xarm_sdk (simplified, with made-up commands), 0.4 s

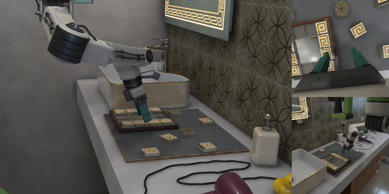R 643 -97 886, 33 4 -94, 12 -99 0, 70. Base. Camera 422 -1474 1349, 16 95 -27, 99 -15 3
arm.set_servo_cartesian([642.6, -97.1, 885.7, -179.7, -19.4, 6.6])
arm.set_gripper_position(630)
base.move(0.0, 0.0, 0.0)

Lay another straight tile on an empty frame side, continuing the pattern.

arm.set_servo_cartesian([641.7, -193.9, 886.6, -179.8, -18.7, 7.2])
